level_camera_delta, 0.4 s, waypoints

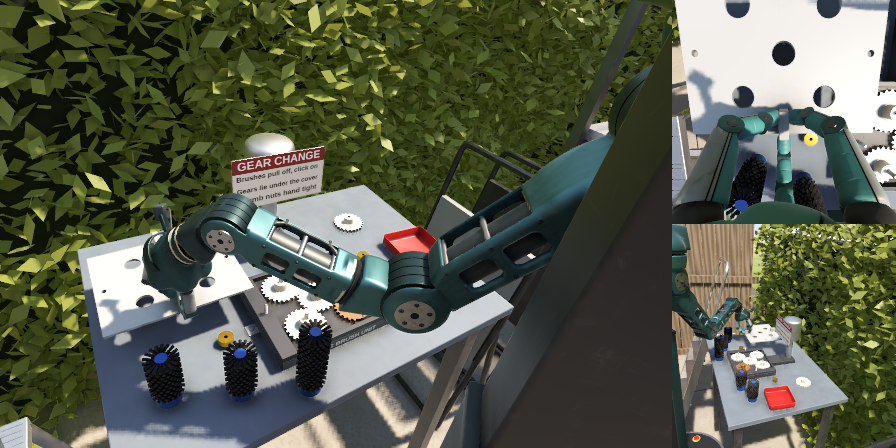R -218 522 505, -18 93 31, 98 17 6, 19, tips 0 -13 152, 11 6 152, -23 14 151. Base. Camera 624, 6 57 82, 100 -10 0

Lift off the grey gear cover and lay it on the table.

R484509499501500501506t501530478i465476465m536480476 B500500500
